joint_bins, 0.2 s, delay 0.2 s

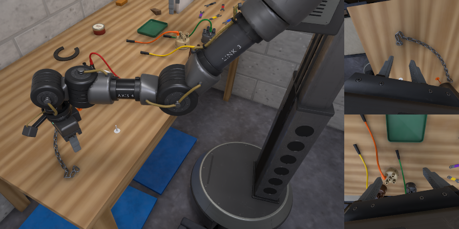R joints 84 51 -110 95 -66 -6 134, 492 -398 168, 0 0 -100, 0 -100 0, 110. L joints 34 10 10 64 17 -100 26, 596 427 106, 0 0 -100, 83 -55 0, 44. Torso joints 901. Base. Camera 193 811 725, 17 -67 -73, -97 -25 0

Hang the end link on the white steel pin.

128 128 128 129 128 128 128 255 131 128 132 112 130 141 133 101 128 128 128 128
